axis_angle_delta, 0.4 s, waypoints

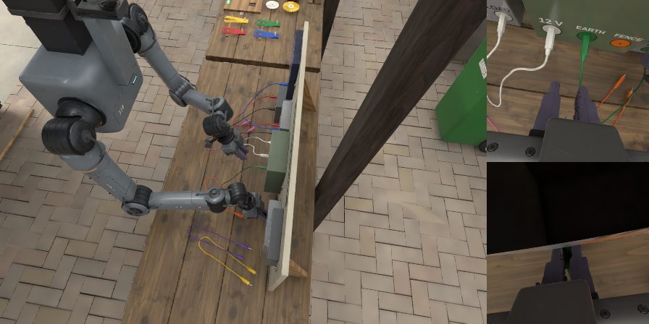R 600 -222 73, 49 -1 -87, -1 -100 0, 11. L 492 -26 209, 51 0 -86, -1 -100 0, 22. Base. Camera 580 -614 1242, -7 47 -88, 99 15 0

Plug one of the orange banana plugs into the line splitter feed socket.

right position: 0.6 0.0 0.2; rotation: 0.13 -0.50 0.86 0.5; gripper: 0.0
left position: 0.1 0.0 0.0; rotation: 0.35 0.87 0.35 0.1
base: 0.0 0.0 0.0
